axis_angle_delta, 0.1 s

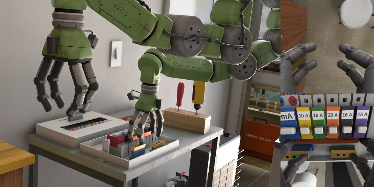R 373 107 904, 0 0 -100, 0 -100 0, 115, tips 19 -66 146, 18 65 146, -18 51 147, -18 -49 147. L 207 643 1125, 0 0 -100, -99 -11 0, 39, tips 18 28 146, 18 -27 146, -18 -27 146, -18 28 147. Base. Camera -324 1145 1313, 57 -80 -21, -80 -59 8

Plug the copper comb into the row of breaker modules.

right position: 0.0 0.0 0.1; rotation: -0.94 -0.25 -0.22 0.2; gripper: 12.6; thumb: 0.0 -0.6 0.0; index: 0.0 0.9 0.1; middle: 0.0 1.9 -0.1; ring: 0.0 -3.0 -0.3
left position: 0.0 0.0 0.0; gripper: 3.8; thumb: 0.0 0.0 0.0; index: 0.0 0.0 0.0; middle: 0.0 0.0 0.0; ring: 0.0 0.0 0.0
base: 0.0 0.0 0.0
